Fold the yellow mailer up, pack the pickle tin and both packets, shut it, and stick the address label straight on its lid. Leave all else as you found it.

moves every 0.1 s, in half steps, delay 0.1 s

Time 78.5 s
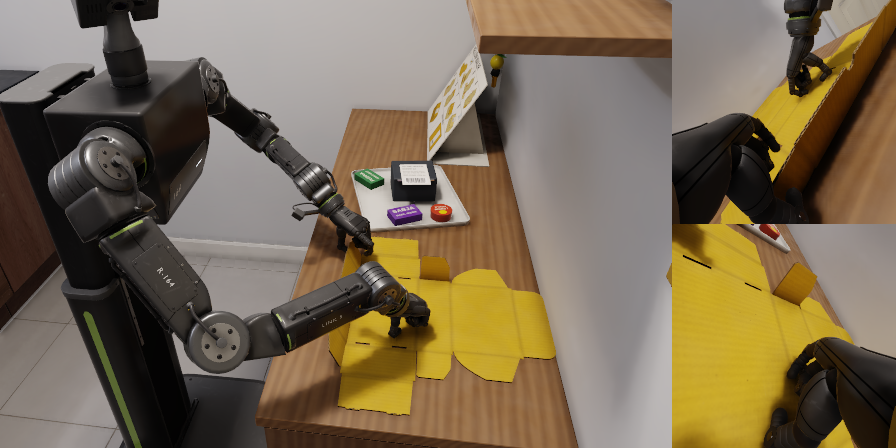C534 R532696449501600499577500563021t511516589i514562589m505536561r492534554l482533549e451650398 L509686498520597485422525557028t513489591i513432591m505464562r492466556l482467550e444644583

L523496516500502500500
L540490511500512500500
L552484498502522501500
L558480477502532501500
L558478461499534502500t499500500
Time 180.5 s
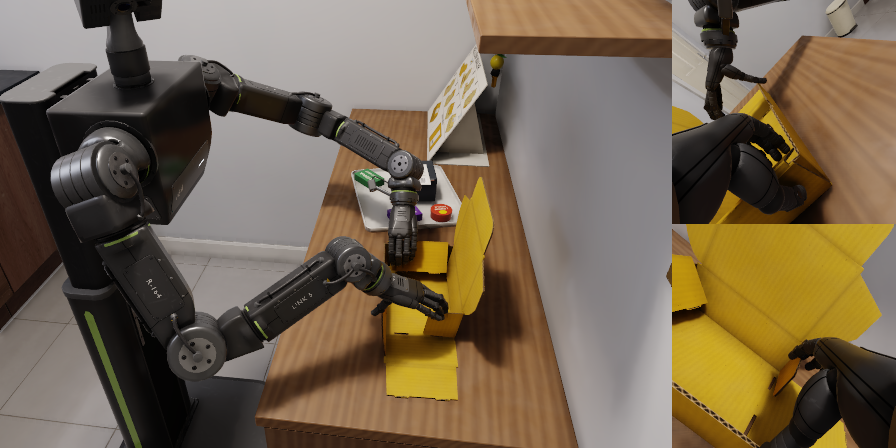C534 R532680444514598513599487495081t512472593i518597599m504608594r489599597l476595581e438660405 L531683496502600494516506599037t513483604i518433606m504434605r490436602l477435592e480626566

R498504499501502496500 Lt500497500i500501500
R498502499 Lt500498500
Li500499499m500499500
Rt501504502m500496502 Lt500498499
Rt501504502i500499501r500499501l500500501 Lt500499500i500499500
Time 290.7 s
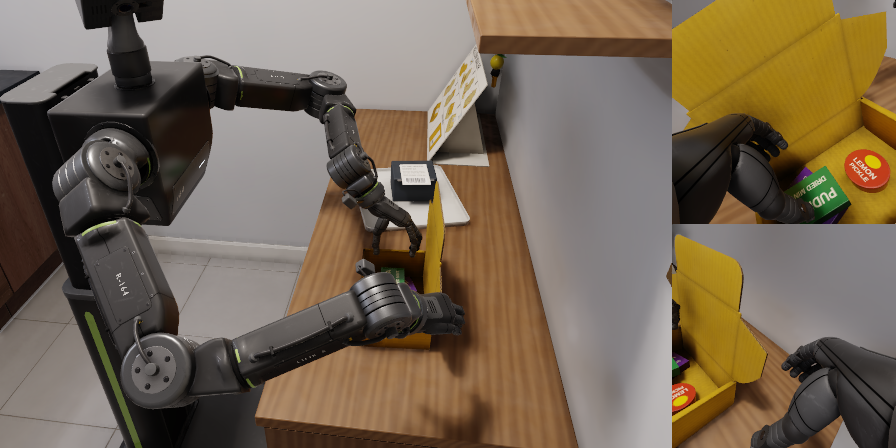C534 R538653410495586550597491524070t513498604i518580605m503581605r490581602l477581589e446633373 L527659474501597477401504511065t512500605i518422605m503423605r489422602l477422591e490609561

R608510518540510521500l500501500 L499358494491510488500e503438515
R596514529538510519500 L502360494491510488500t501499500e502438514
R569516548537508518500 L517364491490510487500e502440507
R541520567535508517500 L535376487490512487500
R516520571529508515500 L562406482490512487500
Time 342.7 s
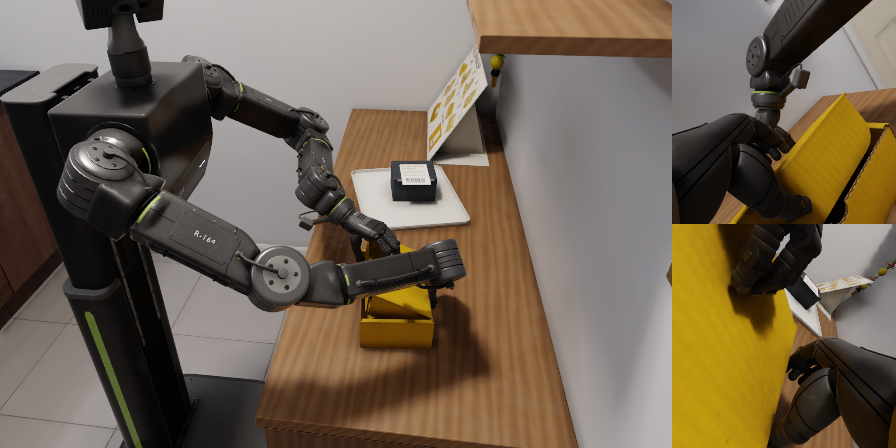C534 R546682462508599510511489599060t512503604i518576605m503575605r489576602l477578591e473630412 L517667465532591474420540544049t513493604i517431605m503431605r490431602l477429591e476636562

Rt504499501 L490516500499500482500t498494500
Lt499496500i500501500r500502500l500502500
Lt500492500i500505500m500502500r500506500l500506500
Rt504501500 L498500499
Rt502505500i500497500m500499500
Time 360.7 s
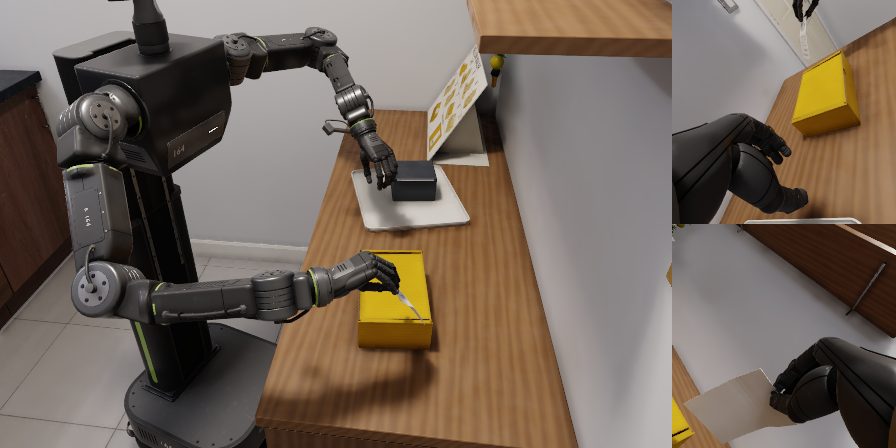C534 R520645428577563510558424529000t513534603i517543605m503543605r490539602l477541592e400642420 L521656528507599489451513586028t512482605i517441606m503441605r490441602l477440591e487604625

R499496563501520496500t501509497i499491496m501496498e498536532 L514502443509514502500t500498500r500503500l500503500
R502496560501518498500t502511496i500490495e508572575 L513500447509514502500t501494498i500505499m500502499
R505498565501524498500t501507498i500493497m500497498e519598619 L517502439510518503500t500498500i500502500m500501500
R508502582500534500500t501508497i500493497 L524504417512524504500t501492498i500505499m500503500
R509506596500544500500t501510496i498492496m500496497e539608717 L532508393516528505500t500500501i500499500m500501500
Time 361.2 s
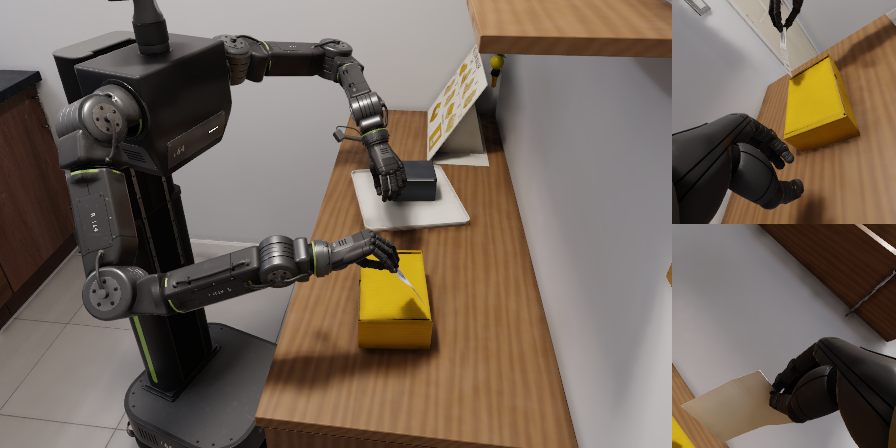C534 R522645442579562499561423520000t513534604i518543605m503543605r490539602l477541592e402656436 L525657515503600496462505592019t513476604i517446605m503444605r490444602l477442591e497608611

R510510604500550500500t501512496i499491496e538582735 L536508379518532506500t500501500
R509516593500550500500e531546718 L534506377521532506500
R505526569500544500500e517522677 L531506385518530506500
R501530541499534502500i499490495m501495498r500499500l500499500e506506626 L526504398516526505500
R500524520 L519504416513522503500
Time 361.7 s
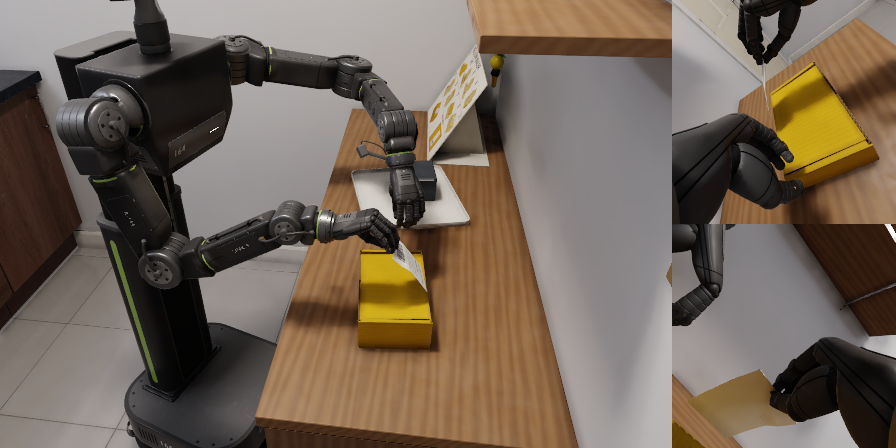C534 R524649458574562474564423499000t513535604i517543605m503544605r490539602l477540592e407667477 L532659491498600510483490598020t513477604i517445605m503445605r490444602l477442591e507609580

L513502437509516502500
Rt502508497i500492497 L508500463
R497500500t502507497m500496498 L502498484501504498500
hold
Rt501508497
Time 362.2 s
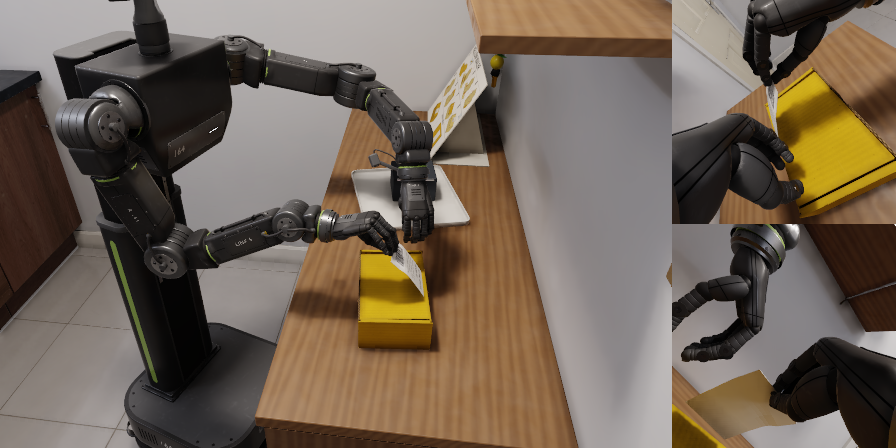C534 R524651459573562471564424497000t513534604i517542605m503543605r490538602l477540592e407667481 L534660483498599514491486599020t513477604i517445605m503445605r490444602l477442591e508609569

hold
hold
R497498500
R496500502498500499500 L498500499
R492506504493502499500 L501504496
R488516506490502500500e487504497 L502508491
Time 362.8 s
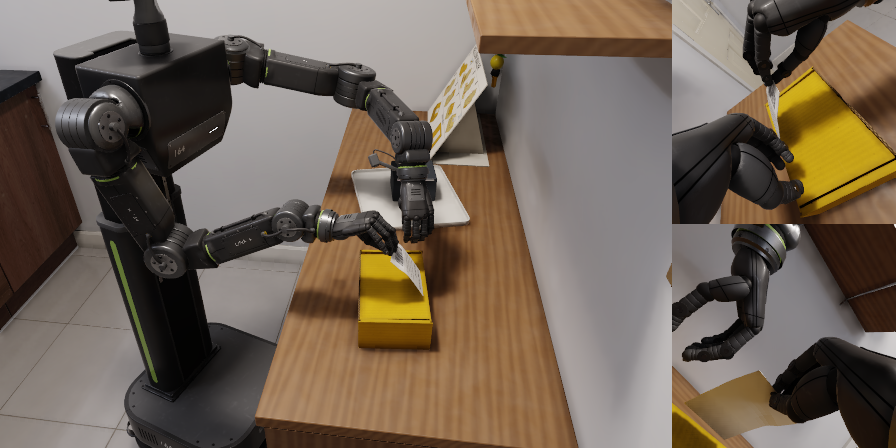C534 R523651459573562470564423498000t513534604i517542605m503543605r490538602l477540592e407667481 L534660483499599514491486599020t513477604i517445605m503445605r490444602l477442591e508609569

R486530505e480506490 L501510488
R485540503e476506482 L501512488
R483544499e475506483 L501512488
R480546500e471506485 L501510488
R476544502e470506487 L501510488
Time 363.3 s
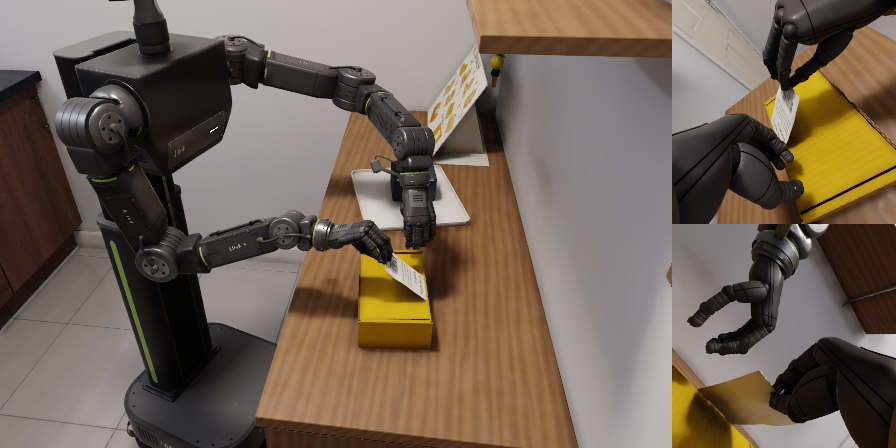C534 R521659460572561468564424500000t513534604i517542605m503543605r490538602l477540592e401668479 L535663481498599514491486599020t513477604i517445605m503445605r490444602l477442591e507610566

R473542502e469506488 L501510488
R472542501e469506494 L501510488
R474544500e472504501 L501510488
R477542500e478502503 L501510488
R483534499e483502502 L502510491500498500500
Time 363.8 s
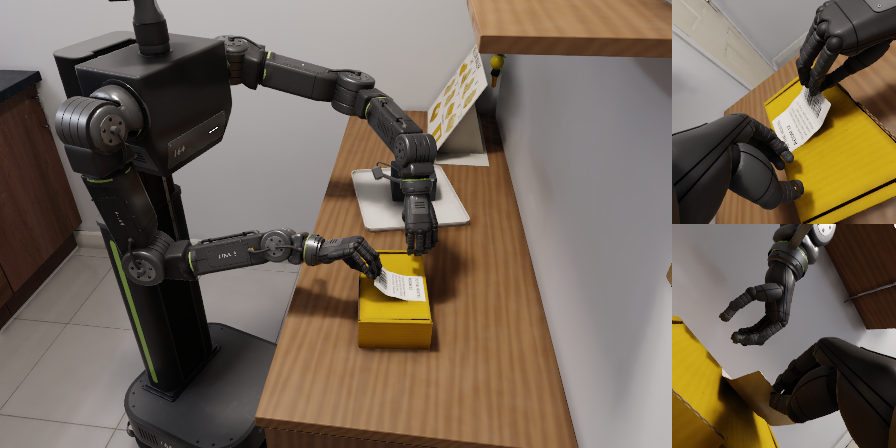C534 R516668460572561468564423500000t513534604i517542605m503543605r490538602l477540592e395669478 L536665478498599514491486599020t513477604i517445605m503445605r490444602l477442591e507611563

R489520501e490502500
Re498500499 L500502497
Ri499493497m500498499
hold
hold
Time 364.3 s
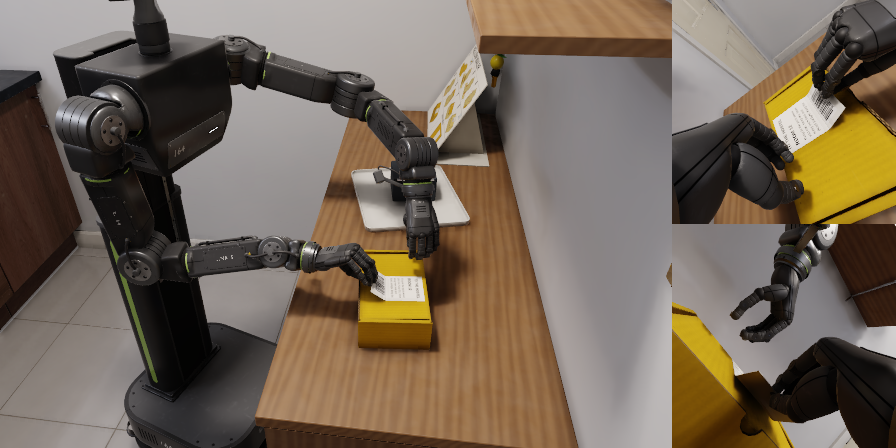C534 R514671460572561468564423500000t513533604i517542605m503543605r490538602l477540592e393670478 L537666477498599514490486598020t513477604i517445605m503445605r490444602l477442591e506612561

hold
L499506472
L500516444
L498532428
L499542433
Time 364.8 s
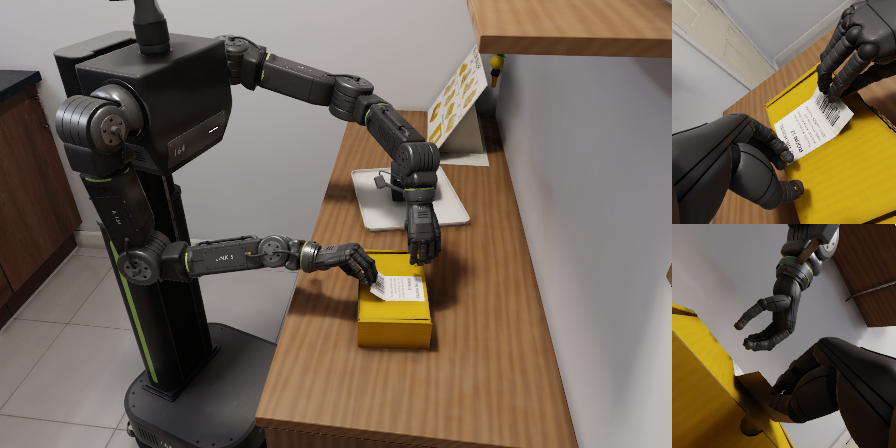C534 R514671460572561468564424500000t513534604i517542605m503543605r490538602l477540592e393670478 L537668470498599514490486598020t513477604i517445605m503445605r490444602l477442591e504613553

L499544456
L499540479
L498528493
L497518500500500497500
R500500500 Li501496501m500498501
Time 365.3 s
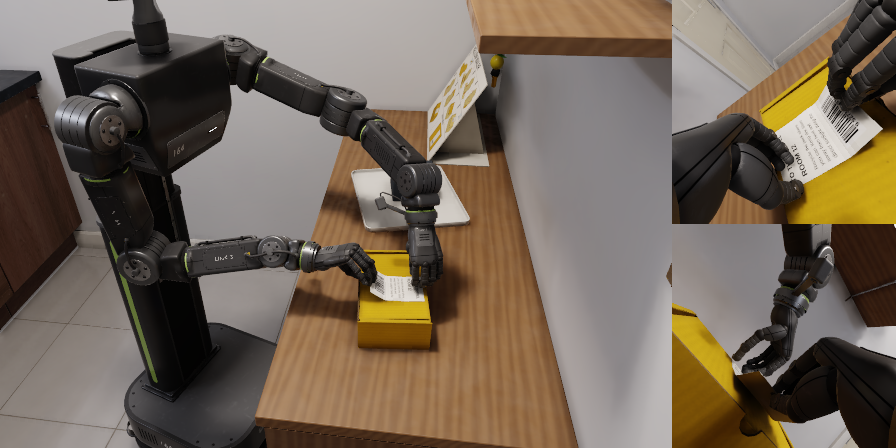C534 R514671460572561468564423500000t512533604i517542605m503543605r490538602l477540592e393669478 L537674464498599513490487599017t513477604i517448604m503447604r490444602l477442591e501616544

Li501495502m500497502
Li501494502m500496502
Li501493502m500495502
Rt501504499i500496499m500499500 Li501492503m500494503
Rt499500500i500499500m500499500 Li501491503
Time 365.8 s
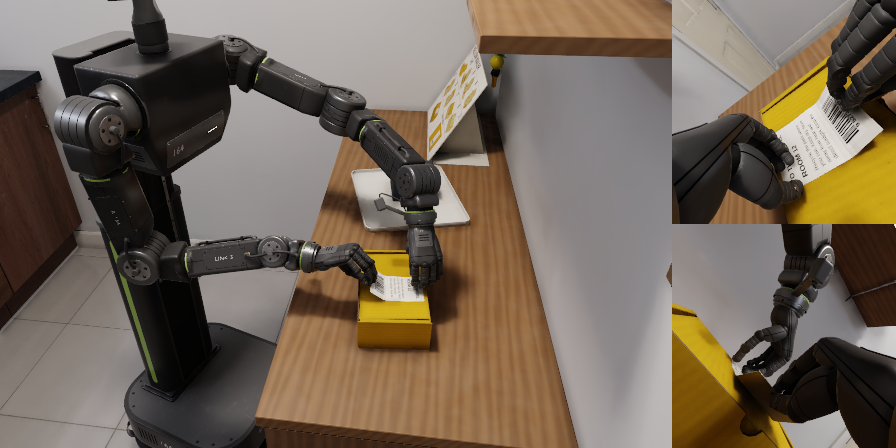C534 R514671460572561468564423500000t513533604i517543605m503543605r490538602l477540592e393669478 L537674464499599513490487599017t513477604i517449604m504447604r490444602l477442591e501616545

Rt500499500i500501500m500501500r500501500l500501500 Li501490503m499493503
Rt500498500i500502500m500502500r500502500l500502500 Li501489502m499493503
Rt500498500i500503500m500503500r500503500l500503500 Li501489502m499493503
Rt500497500i500503500m500504500r500504500l500504500 Li501488502m499493503
Rt500490500i500510500m500511500r500513500l499512500 Lm499492503
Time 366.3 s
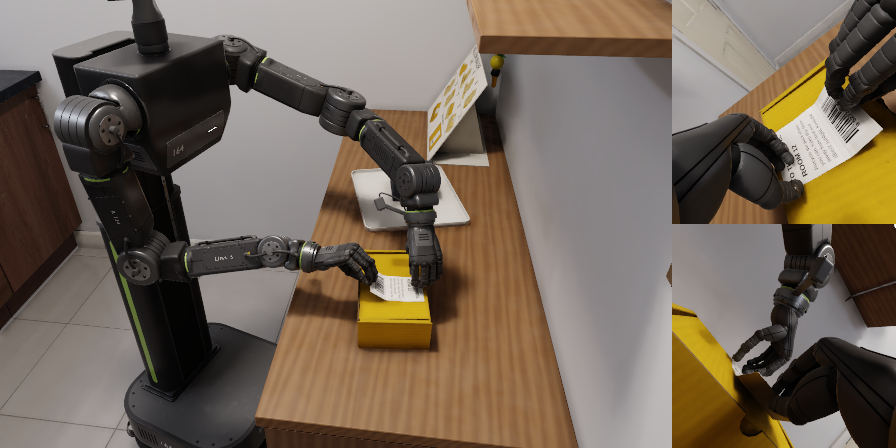C534 R514671460572561468564423500002t512530604i517545605m503546605r490541602l477542592e393670478 L537674464499599513490487599018t513477604i517448604m503446604r490444602l477442591e501616545

Rt500488500i500510500l499515501 Li501487502
Rt500488500i501508500r500508500l500512500
Rt500492500r500507501 Li501486503m500491504
Rl500502499
Rt500499500 Li501485503
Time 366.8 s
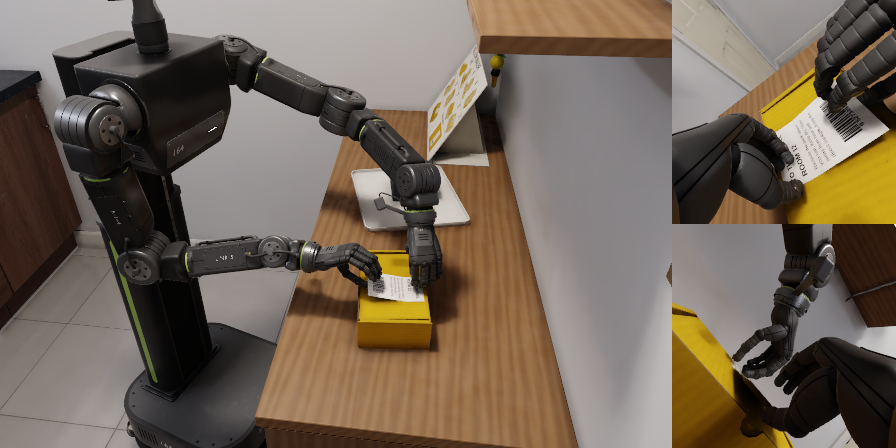C534 R514671460573561468564423500026t513517604i517555605m503555605r490555602l477557592e394669478 L537674464499599513490487599018t513477604i518447605m503445605r490444602l477442591e501616545

R488498499t500505500
R472494496500498500500t500506500 Li501485502m499491503
R468488486506492499500
R484482462517482498500 Li501484502
R507482442526472500500 Li501484502
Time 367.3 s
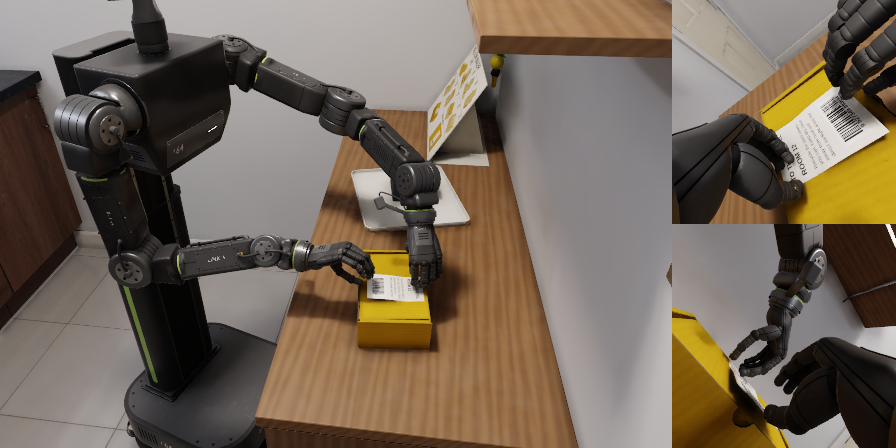C534 R510669459574561472564423500020t513522604i518555605m503556605r490556602l477557592e389670471 L537674465499599513490487599019t513477604i518446605m503445605r490444602l477442591e501616545

R524484430533466500500 Li501484502m500491503
R537490430534462501500
R547498436534462501500
R554508440533464500500 Li501484501
R557520446533466500500
